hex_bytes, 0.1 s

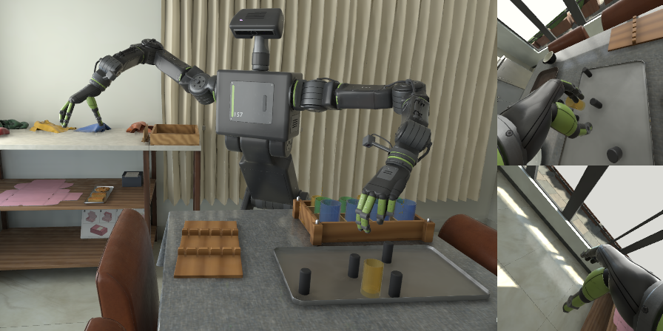R -568 212 1392, 0 100 0, -87 0 -49, 96, tips 15 -12 123, 21 106 124, 4 106 125, -13 107 122, -28 104 102. L 300 337 871, -1 100 1, 73 0 68, 52, tips 15 -13 125, 24 -80 126, 6 -81 125, -10 -40 66, -22 -39 59. Base. Camera 1219, 1 24 97, 100 -4 0

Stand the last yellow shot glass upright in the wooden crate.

80480680380080080000080080080080080080080080080080080080080080080077B71382F8017F4768748800800800800800800800800800800800800800800800800800800
